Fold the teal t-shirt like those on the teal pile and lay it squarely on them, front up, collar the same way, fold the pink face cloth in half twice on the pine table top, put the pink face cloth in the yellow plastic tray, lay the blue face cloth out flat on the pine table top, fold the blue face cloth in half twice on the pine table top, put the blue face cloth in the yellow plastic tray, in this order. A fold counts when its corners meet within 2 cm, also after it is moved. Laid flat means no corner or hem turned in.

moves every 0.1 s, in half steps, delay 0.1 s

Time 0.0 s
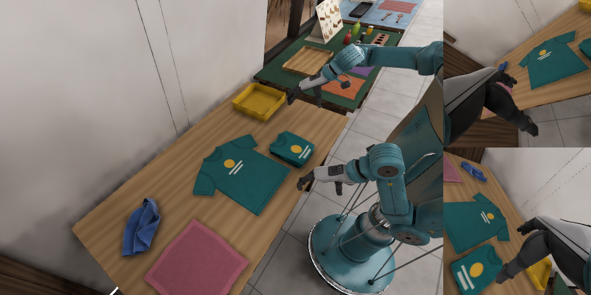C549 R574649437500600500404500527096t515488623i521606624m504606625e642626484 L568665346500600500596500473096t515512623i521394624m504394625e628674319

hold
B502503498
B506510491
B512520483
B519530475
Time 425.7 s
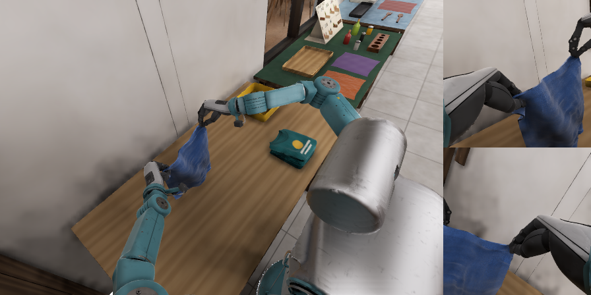C549 R471645409444583497425451544000t514543624i521548624m506550627e584630426 L439658368512574566562546436000t515461625i522451625m504451626e461608256

R490530530506488501500 L470458497487494530500e531450515
R494518519 L480474497493498520500e512482503
R498508507
hold
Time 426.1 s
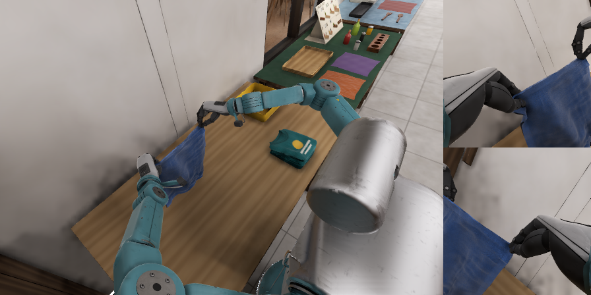C549 R470650414444583496423449538000t514543624i521548625m506550627e585633427 L434652367497580560555552435000t515461625i522451625m504451626e467597259

hold
hold
L500500500
R500500500502500499500
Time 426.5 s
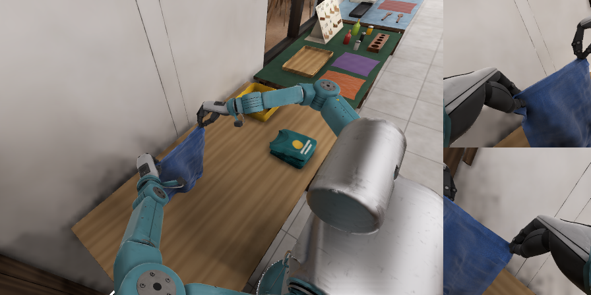C549 R470650414444583496423449538000t514543624i521548625m506550627e586633427 L434652367497580560555552435000t515461625i522451625m504451626e467597260

R501498502
R501498502
hold
hold
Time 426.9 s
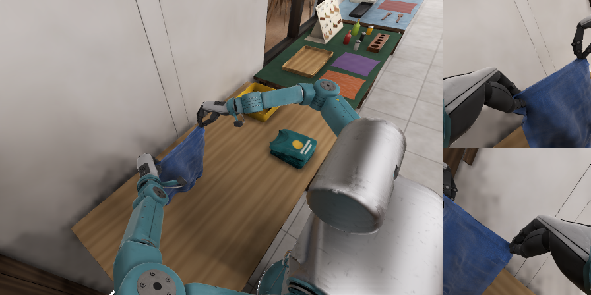C549 R470650414444583496423449538000t514543624i521548625m506550627e585633427 L434652367497580560555552435000t515461625i522451625m504451626e467597260

hold
hold
hold
hold
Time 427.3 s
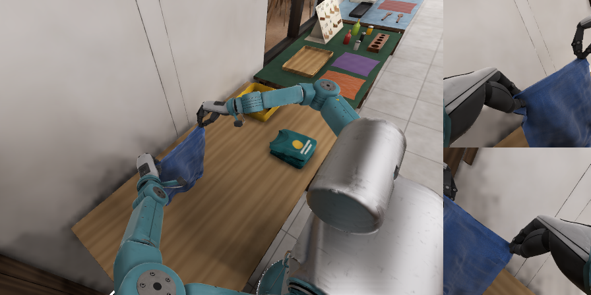C549 R470650414444583496423449538000t514543624i521548625m506550627e585633427 L434652367497580560555552435000t515461625i522451625m504451626e467597260

hold
hold
hold
hold
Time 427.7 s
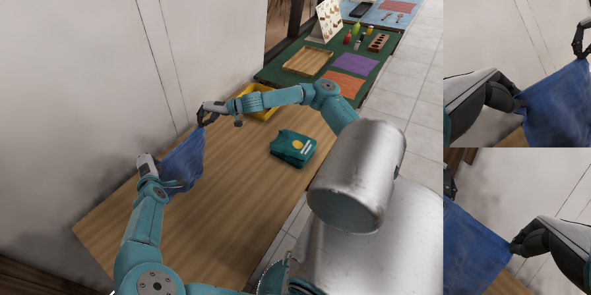C549 R470650414444583496423449538000t514543624i521548625m506550627e585633427 L434652367497580560555552435000t515461625i522451625m504451626e467597260

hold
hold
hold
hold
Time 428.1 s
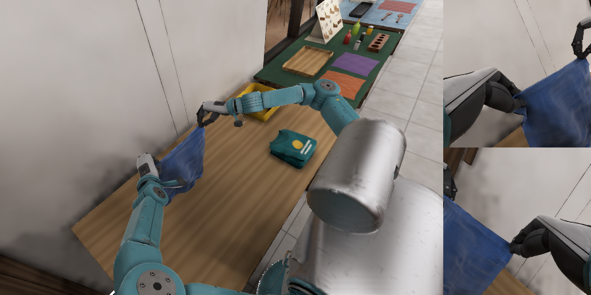C549 R470650414444583496423449538000t514543624i521548625m506550627e585633427 L434652367497580560555552435000t515461625i522451625m504451626e467597260

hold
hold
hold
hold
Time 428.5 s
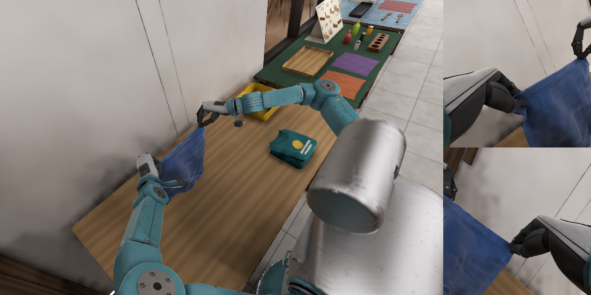C549 R470650414444583496423449538000t514543624i521548625m506550627e585633427 L434652367497580560555552435000t515461625i522451625m504451626e467597260

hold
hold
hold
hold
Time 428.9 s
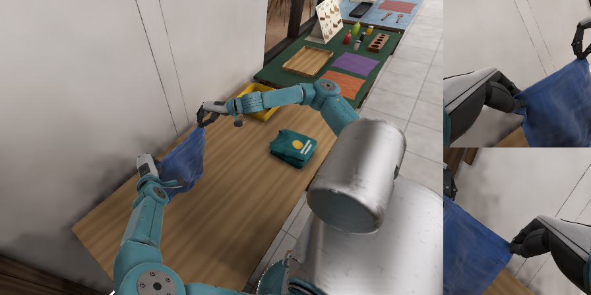C549 R470650414444583496423449538000t514543624i521548625m506550627e585633427 L434652367497580560555552435000t515461625i522451625m504451626e467597260

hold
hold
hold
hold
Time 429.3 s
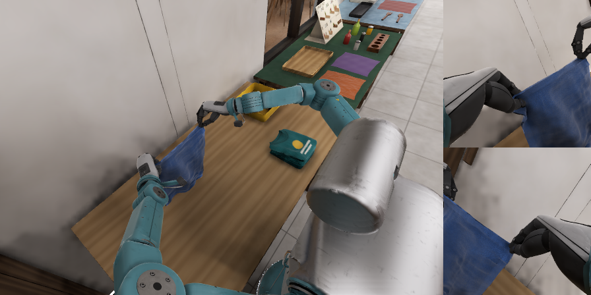C549 R470650414444583496423449538000t514543624i521548625m506550627e585633427 L434652367497580560555552435000t515461625i522451625m504451626e467597260

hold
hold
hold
B500502497
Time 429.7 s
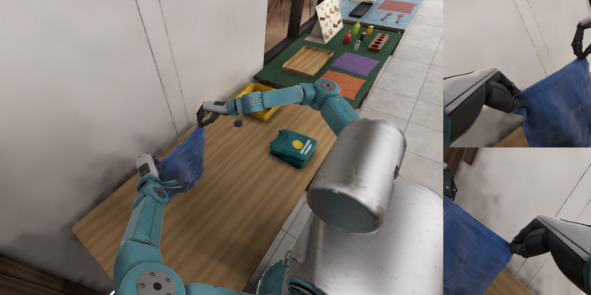C549 R470650414444583496423449538000t514543624i521548625m506550627e585633427 L434652367497580560555552435000t515461625i522451625m504451626e467597260

B499507487
B498514472
B496521456
B495528444
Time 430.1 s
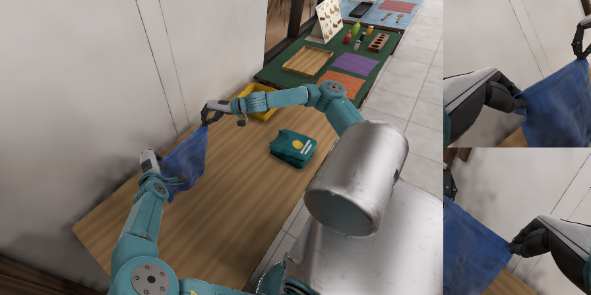C549 R475650417444583500425449542000t514543624i521548625m506550627e590633424 L436652372500580560551552432000t515461625i522451625m504451626e465597262

Lt504470486 B495532436
B496534432
B496534432
B496532436
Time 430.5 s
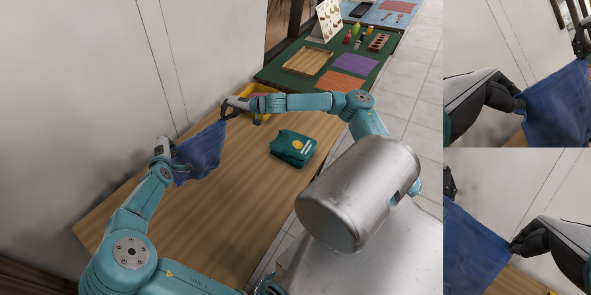C549 R494650423445583511435449556000t514543624i521548624m506550627e607633408 L448652387512580559537552423000t515461625i522451625m504451626e454597273

B496528443
B496523453
B497516467
B499508483
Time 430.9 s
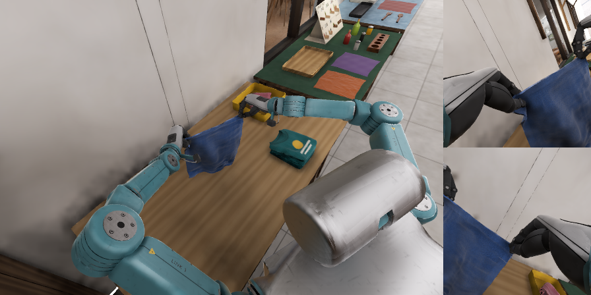C549 R511650425447583520445449566000t514543624i521548624m506550627e621633391 L459652397522580556523552418000t515461625i522451625m504451626e446597285

hold
hold
hold
hold
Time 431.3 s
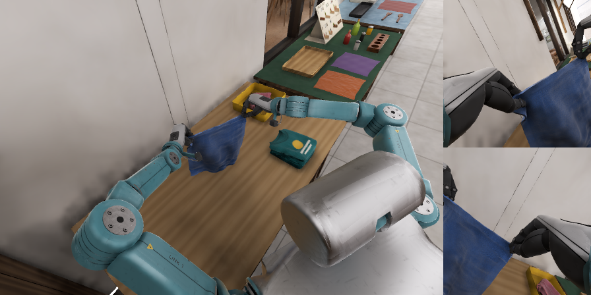C549 R513650426448583521446449567000t514543624i521548624m506550627e623633388 L460652399523580556522552417000t515461625i522451625m504451626e444597287

hold
hold
R500500500 L500500500
hold
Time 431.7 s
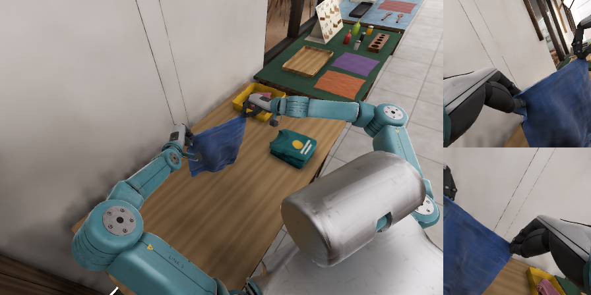C549 R513650426448583521446449567000t514543624i521548624m506550627e623633388 L460652398523580556522552417000t515461625i522451625m504451626e444597287

hold
hold
hold
hold
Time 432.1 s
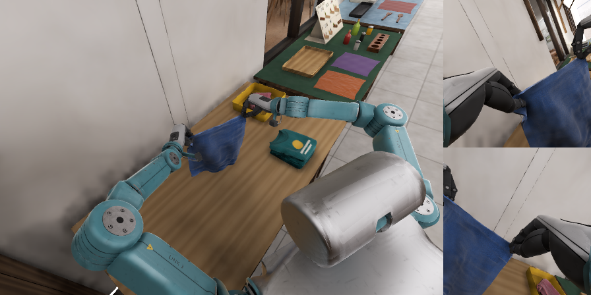C549 R513650426448583521446449567000t514543624i521548624m506550627e623633388 L460652398523580556522552417000t515461625i522451625m504451626e444597287

hold
hold
hold
hold
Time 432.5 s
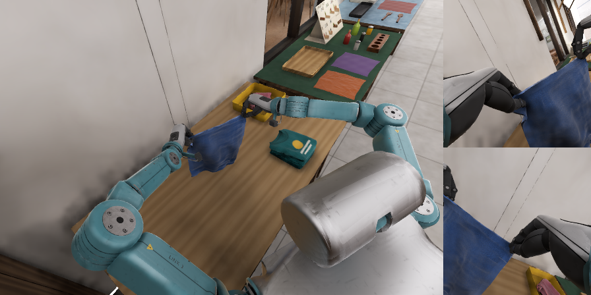C549 R513650426448583521446449567000t514543624i521548624m506550627e623633388 L460652398523580556522552417000t515461625i522451625m504451626e444597287

hold
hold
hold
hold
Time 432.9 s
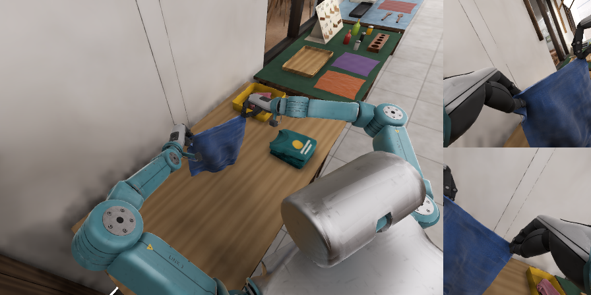C549 R513650426448583521446449567000t514543624i521548624m506550627e623633388 L460652398523580556522552417000t515461625i522451625m504451626e444597287

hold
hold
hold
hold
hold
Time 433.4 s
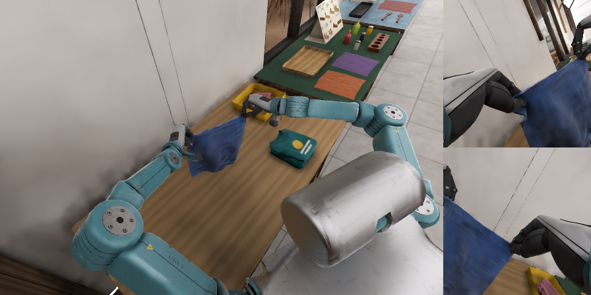C549 R513650426448583521446449567000t514543624i521548624m506550627e623633388 L460652398523580556522552417000t515461625i522451625m504451626e444597287

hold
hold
R492504507496508500500 L488506523494510499500
R484510512493514501500 L476516546490522497500
R480516512491516500500 L464524551488524496500e457608534
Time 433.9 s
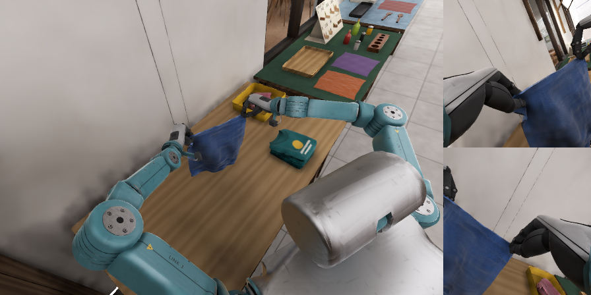C549 R512650426448583521448450569000t514543624i521548624m506550627e622633388 L460652400525580554520550416000t515461625i522451625m504451626e443599288

R482518508491516500500 L460524545488522496500e469612538
R487516502493516501500 L466524534490518497500e486602538
R490518502496514500500 L476528528493516496500e500586538
R491522500496508498500 L483528518495512497500e506562535
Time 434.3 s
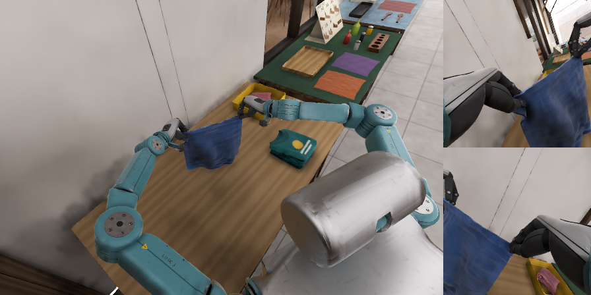C549 R509654428451584521456455578000t514543624i521548624m506550627e616634389 L453657409535584542506543410000t515461625i522451625m504451626e437621296

R494526499496506498500 L490528510495508497500e507546522
R498524495 L496526503
R501530489498500499500 L501532494498502499500
R505532482 L504532484
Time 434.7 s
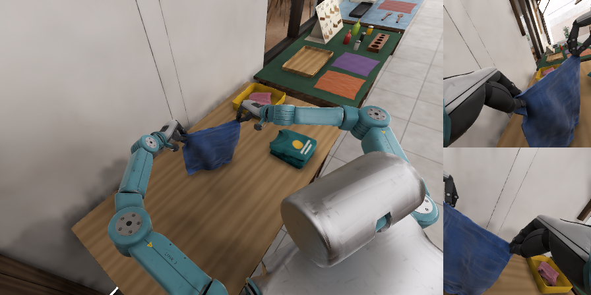C549 R507659428452585522460457581000t514543624i521548624m506550627e613637390 L451663412539585536501539408000t515461625i522451625m504451626e438632301

R506536476496500498500 L507536479497500501500
R509538471 L508536472
R511542467498498499500 L510536469
R512544465498498499500e515516497 L509540466498500499500
